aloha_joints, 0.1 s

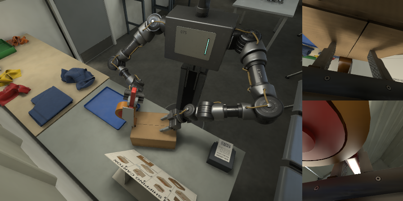R joints 39 41 -82 113 57 -4 20, 573 -158 325, 79 41 46, -34 91 -23, 22. L joints 76 27 -103 106 -25 -18 83, 514 -14 130, 26 -68 -69, 94 35 0, 66. Torso joints 796. Base. Camera 949 170 941, -55 -31 -78, -45 89 -4
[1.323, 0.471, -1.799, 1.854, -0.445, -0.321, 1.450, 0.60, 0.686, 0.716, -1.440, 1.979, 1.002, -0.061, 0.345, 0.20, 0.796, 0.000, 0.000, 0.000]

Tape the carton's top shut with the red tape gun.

[1.320, 0.460, -1.809, 1.836, -0.458, -0.318, 1.449, 0.60, 0.698, 0.652, -1.478, 1.998, 0.980, -0.085, 0.178, 0.00, 0.795, 0.000, 0.000, 0.000]
